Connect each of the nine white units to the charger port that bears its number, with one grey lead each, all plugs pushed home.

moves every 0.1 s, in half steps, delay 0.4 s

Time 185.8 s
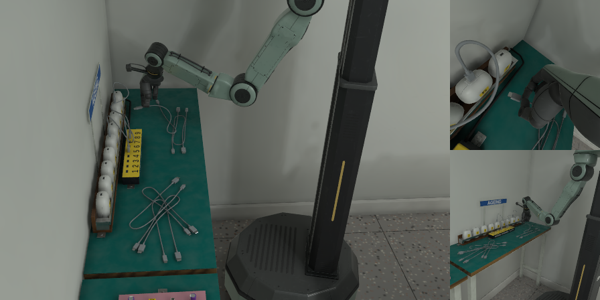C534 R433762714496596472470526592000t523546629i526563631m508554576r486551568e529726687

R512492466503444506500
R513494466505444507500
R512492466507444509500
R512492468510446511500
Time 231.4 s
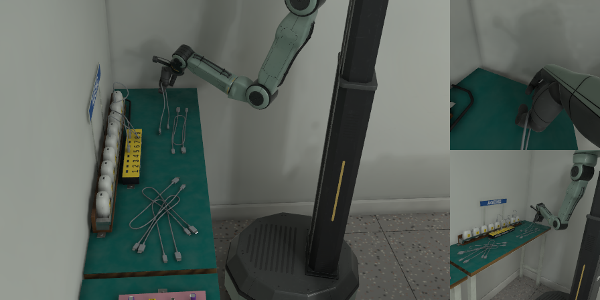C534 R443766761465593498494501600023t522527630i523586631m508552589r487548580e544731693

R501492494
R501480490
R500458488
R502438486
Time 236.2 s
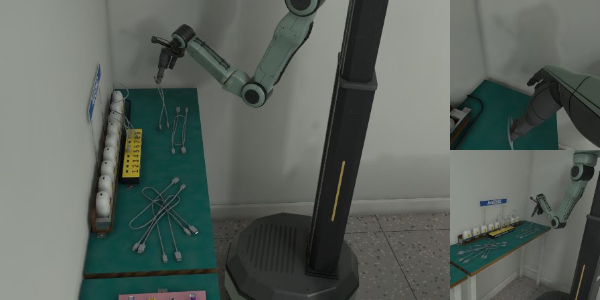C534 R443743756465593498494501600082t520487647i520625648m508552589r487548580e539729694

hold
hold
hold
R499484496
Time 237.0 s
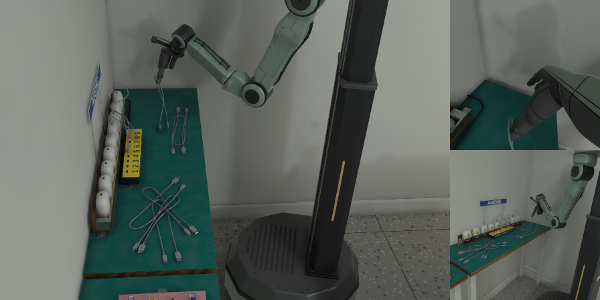C534 R443742755465593498495501600082t520487647i520625648m508552589r487548580e539729694

R500456488
R501466492
R501478494
R499490496
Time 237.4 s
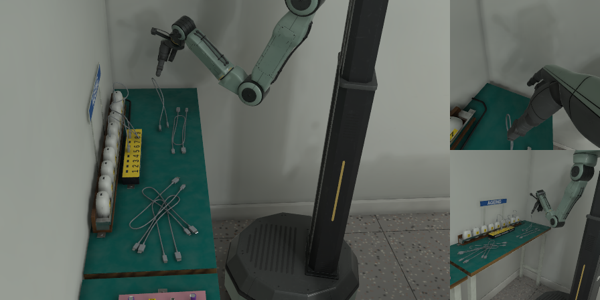C534 R444731752464593498495500600082t520487647i520625648m508552589r487548580e535727695

hold
hold
hold
hold
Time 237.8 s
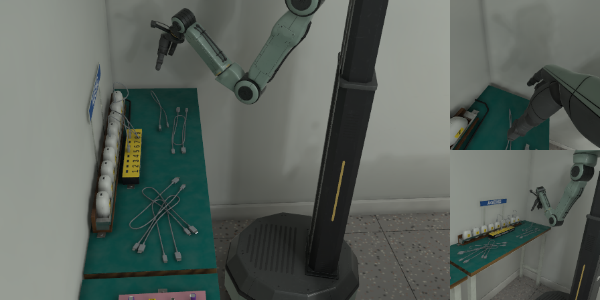C534 R444726751464593498495500600082t520487647i520625648m508552589r487548580e533726695

hold
hold
hold
hold
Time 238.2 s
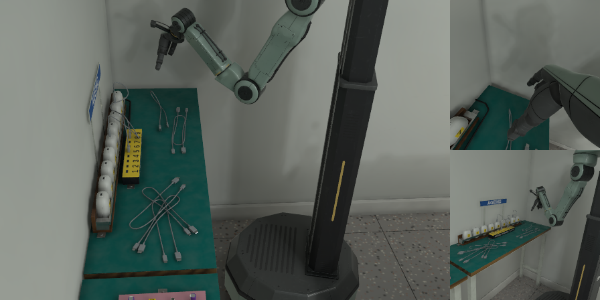C534 R444726751465593498494501600082t520487647i520625648m508552589r487548580e533726695

hold
hold
hold
hold
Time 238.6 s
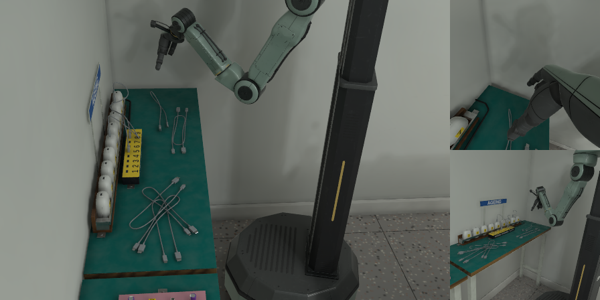C534 R444726751465593498494501600082t520487647i520625648m508552589r487548580e533726695

hold
hold
hold
hold
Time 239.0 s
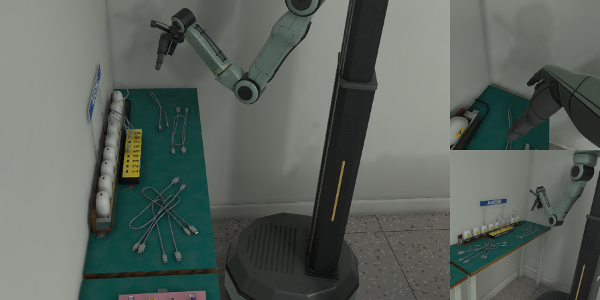C534 R444726751465593498494501600082t520487647i520625648m508552589r487548580e533726695

R500494498500490500500t500503501i500491502
R501494492500478498500t500506501i500488502
R501504478500466498500t500509501i500486501
R499518464499454496500t500510500i500489500
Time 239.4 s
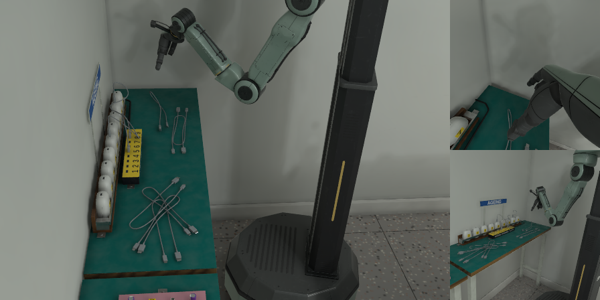C534 R444726751465593498494501600082t520487647i520625648m508552589r487548580e533726695

R500528456499448496500t500510500i500490500
R501538449497446496500t500510500i500490494
R501546445497448496500t499510500i500489489
R500550443498448498500t500510497i502490484
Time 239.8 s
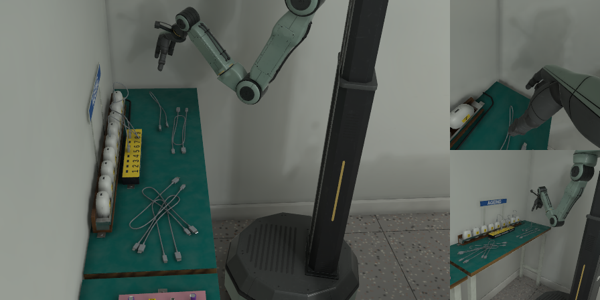C534 R444728744470594487465501593062t520498649i520607650m508552589r487548580e536728695

R502554441497446496500t500510491i502492487
R502556439497448496500t502511484i502492492
R500558439497448496500t502509483i501491497
R500562439497448496500t501509489i501491499
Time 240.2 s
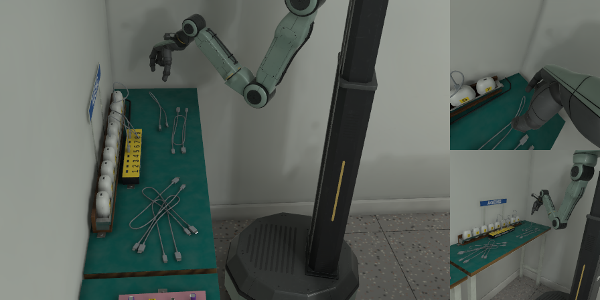C534 R444737733478595477434503575043t519510648i521593638m508552589r487548580e544730693

R500564439497448496500t500509496i501490500
R500564439497448496500t501509499i501495500
R500564441497446496500t501507499i501495500
R501562447499450496500t500506500
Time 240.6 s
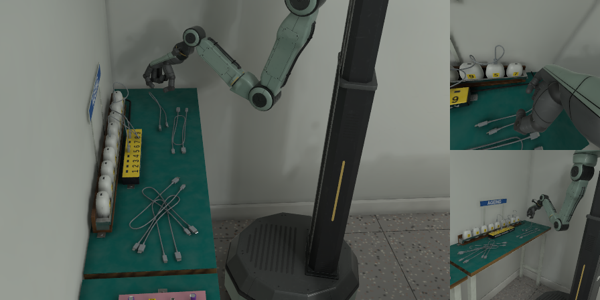C534 R445752718495595470408507538022t522525629i523580630m508552589r487548580e547732692

R501546466500464498500t500507500
R502528482498478498500t500498500i500498500
R503514492498488498500t501502498i501493498m500500498r500500497
R501508496500494500500t500500499i500499500m500500501r500500499
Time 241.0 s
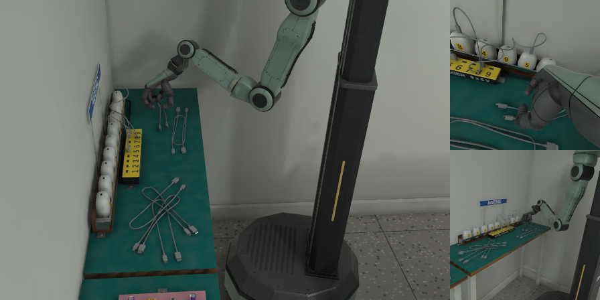C534 R446765706509595470400510500009t522534629i524574630m508552589r487548580e546731691

R500504498500498500500t500504500m500500501r500500501
R500502498t500501500i500502500r500500501
Rt500505499i500496498m500500497r500500498
Rt500501500i500501500m499500500r500500501
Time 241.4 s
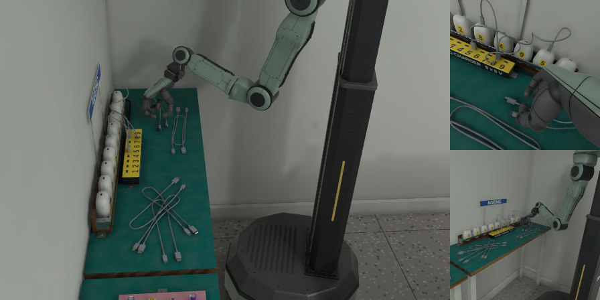C534 R446768704512595471401510492006t523536628i524571630m508552589r487548578e545731692

Rt500502500i500499500m499500500r500500501
Rt499500501i499503501m500500502
hold
Rt500500501
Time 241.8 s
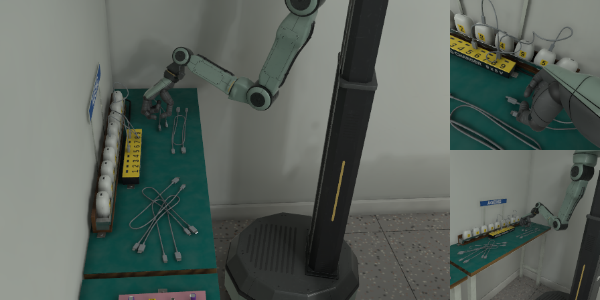C534 R446768704513595470401511492002t523540628i524570629m508552588r487548578e545731692

hold
R500500500500498500500
R500502500498498502500
R502504498495498509500
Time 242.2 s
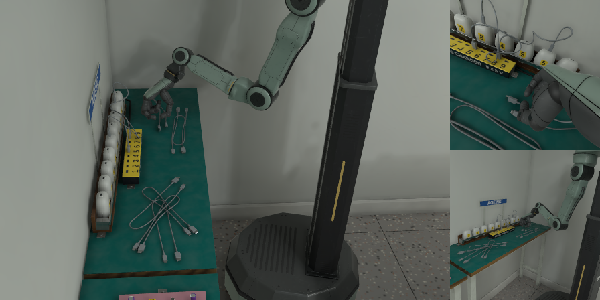C534 R446768704513595470401511492003t522540629i524573630m508552590r487548580e545731692

R503508495492496513500
R504516497492496513500
R502522498493498509500
R501524496
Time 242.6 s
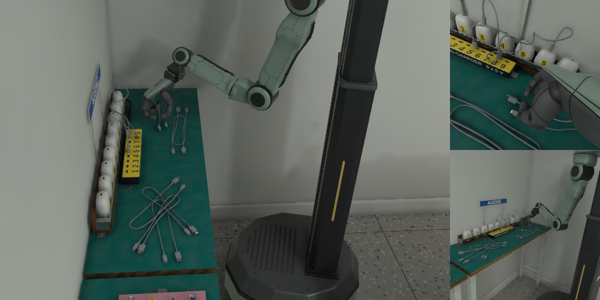C534 R446769703509594468401506490003t522540629i524573630m508552590r487548580e546731692

R501522496
R501516494
R501510496
hold
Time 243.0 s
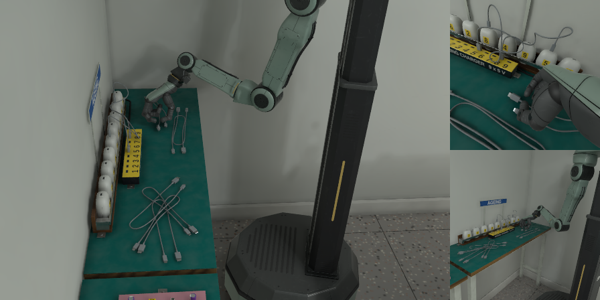C534 R447774702505593465401500488003t522540629i524573630m508552590r487548580e549732691

hold
Rt499502500i500498500
Rt499504500i500496500
hold
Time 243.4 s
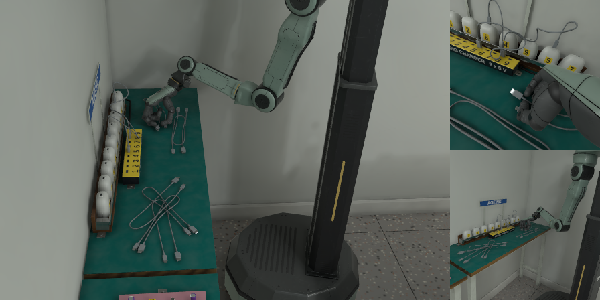C534 R447775702504593465401500488003t523541628i524573630m508552590r487548580e549732691

Rt500503501i501496501
Rt500502501i501496501
Rt500502500i501495500
Rt499503500i500495499
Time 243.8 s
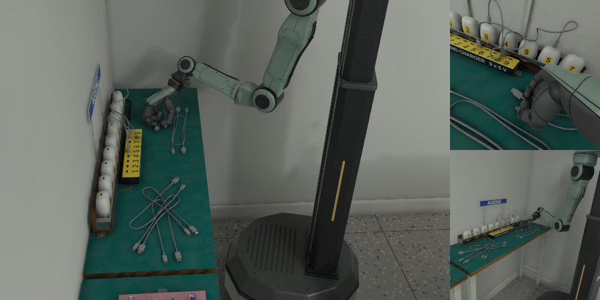C534 R447775702505593465401500488000t522544628i524570630m508552590r487548580e549732690

Rt500503500
R498502500501500496500t500503501i500498500
R494504499502500482500t500500499i500498499m500500499r500500499
R490504499502500473500t500501499i501497499m500500497r500500497
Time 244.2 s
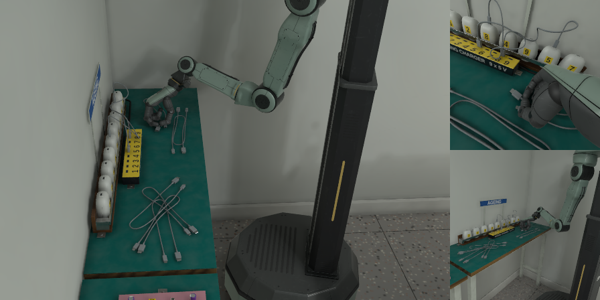C534 R447775702505593465401500488000t522548628i525564631m508552590r487548580e549732690

R490504499502500484500m500500496r500500496
R490504499500500502500t501505498i501495498m500500496r500500496
R494504497499500520500t500504498i500497498m500500496r500500497
R495504497498500527500m500500496r500501497
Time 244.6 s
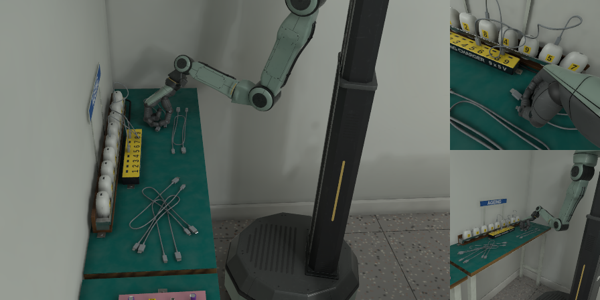C534 R446776702517593466402513488000t522547628i525563630m508552588r487548578e544731692

R498504498498500516500t500505499i500497499m500500497r500501497
Ri501496498m500500497r500501497
Rt501506498m500500497r500501497
Rm500500497r500501497
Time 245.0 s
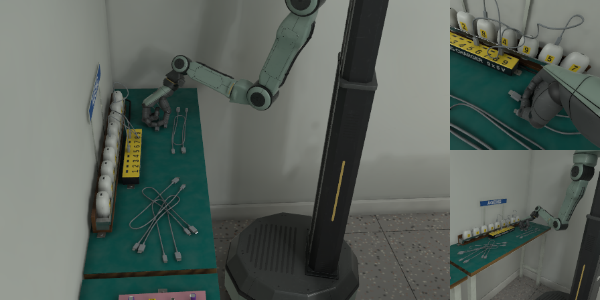C534 R445776701506593465401502488000t522547628i525562630m508552583r487549574e547732691

Ri501496498m500501497
Rr500501498
Rt501508497i501494497m500501498
R498498500i501493496
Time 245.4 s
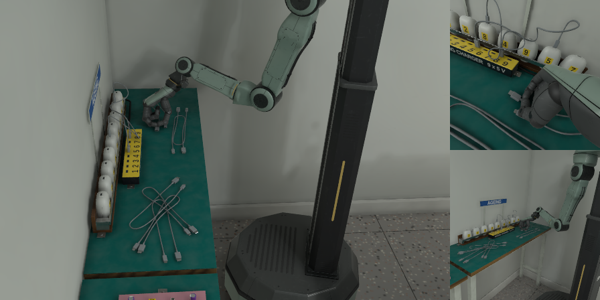C534 R445776702504593465401500488000t523547628i526562630m508552579r487550570e548732691

R496492503t501509496
R497484506
R499478510
R499476510m500501499r500501499
R499480506
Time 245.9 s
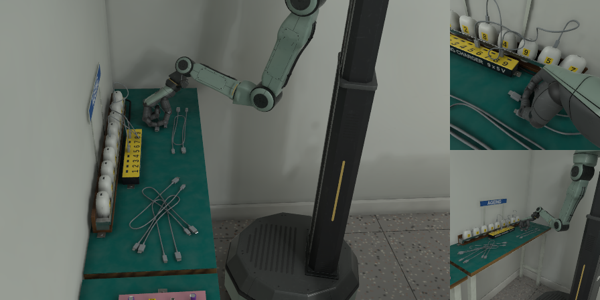C534 R444776702505593465401500488000t523548628i526562630m508554577r486551568e547732691

R499488504
R498494502
Rt500506497i500495497m500500498r500501498
Rt500501499i499499499m500500499r500500499
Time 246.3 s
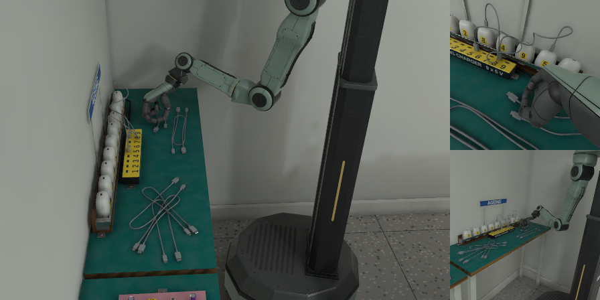C534 R444771704504594465401500488000t523548628i526562630m508554576r486552567e546731692

Rm500499502r500499502
Ri500499499m500499505r500498505
R502500500502502502500t500501499i500500499m500500502
R504496497507504505500t500497500i500504500m500500502r500498505
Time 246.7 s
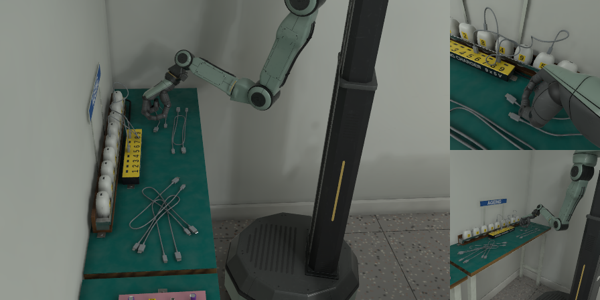C534 R444770704504593465401500488000t522548628i526562630m508555574r486553566e546731693

R505494493511504507500t500493500i499509500m500499509r500499507
R505492493511504507500t500492501i499510501m500499506r500499507
R503494494509504505500m500500507r500499506
R503498495505502503500m500500505
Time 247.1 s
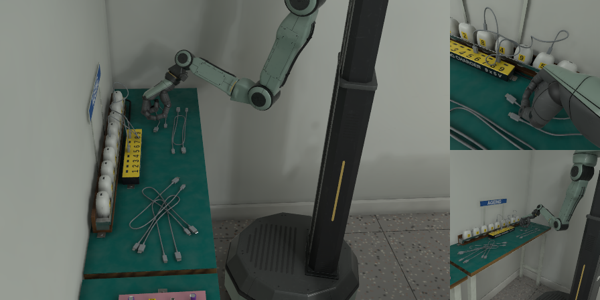C534 R444770704502594467401499489000t522547628i525564630m508554578r487550571e548732691

R502500500502502502500
Ri500499500
Rt500501500
hold
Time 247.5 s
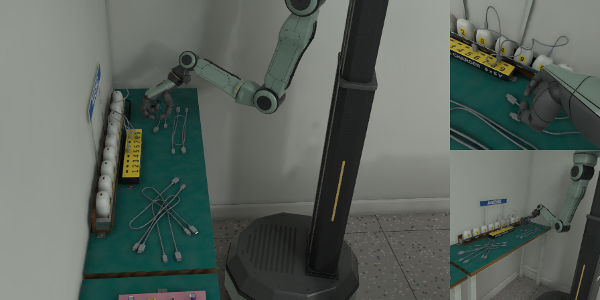C534 R445768703498596473400495492004t522539629i524574631m508553586r487549579e552733689

hold
hold
R500502498497510496500
R499504496497520492500
R499510494494524489500
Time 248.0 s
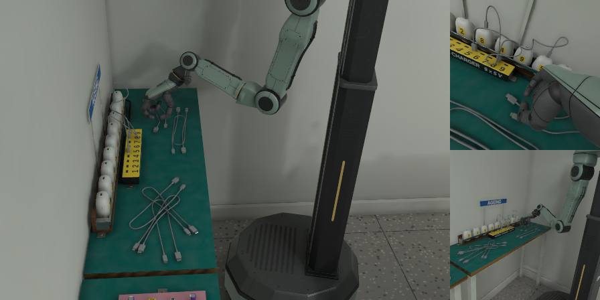C534 R445768703497596474400495492004t522540629i524573631m508553589r487548580e552733688

R499516496492526487500
R499524496495518491500
R499528494499508496500
R499524494
